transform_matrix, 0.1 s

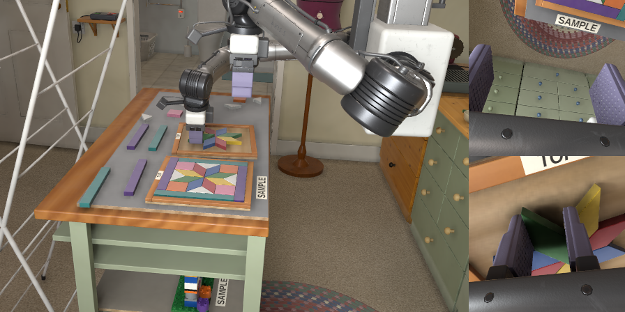R 540 17 895, 1 -25 -97, 2 -97 25, 32. L 419 368 1156, 0 0 -100, 0 -100 0, 94. Base. Camera 431 1311 1419, 0 -91 -41, -100 -2 5
right matrix: 1.000 0.024 0.008 0.540 0.026 -0.967 -0.255 0.017 0.002 0.255 -0.967 0.895; gripper: 0.032
left matrix: 1.000 0.001 -0.001 0.419 0.001 -1.000 0.000 0.368 -0.001 0.000 -1.000 1.156; gripper: 0.094
base: 0.000 0.000 0.000

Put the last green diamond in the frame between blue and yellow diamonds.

right gripper: 0.047
left matrix: 1.000 0.001 -0.001 0.419 0.001 -1.000 0.000 0.369 -0.001 0.000 -1.000 1.156
